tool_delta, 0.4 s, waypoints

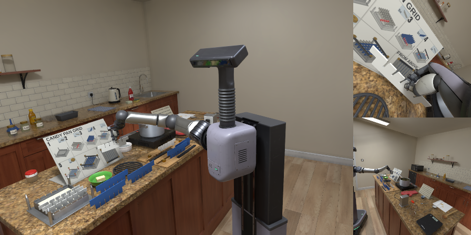R -411 485 1389, -5 100 5, -63 -7 77, 0, tips 13 35 104, 20 44 105, 6 44 105, -8 36 47. Base. Camera 657, -2 26 97, 100 8 0

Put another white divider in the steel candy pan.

R502500500500500500501t504529484i496484492m498485491r500500500 B570523626
